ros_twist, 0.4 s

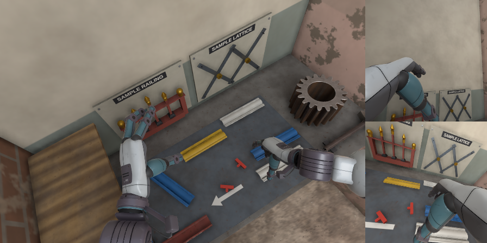R 582 -177 136, 2 26 -96, 100 -4 1, 85, tips 21 -14 152, 21 129 153, 9 54 94. L 613 138 526, 62 -57 -54, -75 -23 -62, 119, tips 21 14 152, 30 -130 154, 6 -130 154. Camera 333 84 1017, 52 -1 -85, -28 -95 -16

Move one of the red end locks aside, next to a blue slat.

right_twist: {linear: {x: 0.064, y: 0.048, z: -0.061}, angular: {x: 0.44, y: 0.05, z: 0.50}}
right_gripper: {position: 0.064}
right_thumb: {thumb_x: 0.001, thumb_y: 0.032, thumb_z: 0.003}
right_index: {index_x: 0.000, index_y: -0.042, index_z: 0.002}
right_middle: {middle_x: 0.000, middle_y: 0.000, middle_z: 0.000}
left_twist: {linear: {x: 0.000, y: 0.000, z: 0.000}, angular: {x: 0.00, y: 0.00, z: 0.00}}
left_gripper: {position: 0.119}
left_thumb: {thumb_x: 0.000, thumb_y: 0.000, thumb_z: 0.000}
left_index: {index_x: 0.000, index_y: 0.000, index_z: 0.000}
left_middle: {middle_x: 0.000, middle_y: 0.000, middle_z: 0.000}
